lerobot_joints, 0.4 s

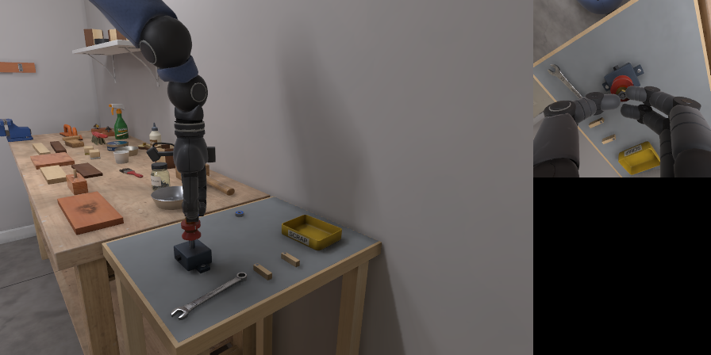R joints 142 -3 130 125 33 26 129, 540 -544 110, 0 1 -100, 91 42 0, 3, tips 0 -14 158, 15 14 161, -15 9 159. Torso joints 612. Base. Camera -61 -886 405, 92 27 -29, 29 -96 1
{"j1.pos": 142.1, "j2.pos": -3.0, "j3.pos": 130.3, "j4.pos": 125.4, "j5.pos": 33.5, "j6.pos": 25.6, "j7.pos": 129.0, "grip.pos": 2, "thumb_x.pos": 0.0, "thumb_y.pos": -14.1, "thumb_z.pos": 158.4, "index_x.pos": 15.2, "index_y.pos": 14.0, "index_z.pos": 160.6, "middle_x.pos": -15.2, "middle_y.pos": 8.7, "middle_z.pos": 159.4, "t1.pos": 611.9, "forward.pos": 0.0, "left.pos": 0.0, "turn_left.pos": 0.0}

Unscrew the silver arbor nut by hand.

{"j1.pos": 140.8, "j2.pos": -4.0, "j3.pos": 129.2, "j4.pos": 125.0, "j5.pos": 35.5, "j6.pos": 25.6, "j7.pos": 114.6, "grip.pos": 0, "thumb_x.pos": 0.0, "thumb_y.pos": -8.2, "thumb_z.pos": 155.4, "index_x.pos": 15.2, "index_y.pos": 6.1, "index_z.pos": 157.5, "middle_x.pos": -15.2, "middle_y.pos": 5.9, "middle_z.pos": 157.7, "t1.pos": 611.8, "forward.pos": 0.0, "left.pos": -0.1, "turn_left.pos": 0.0}
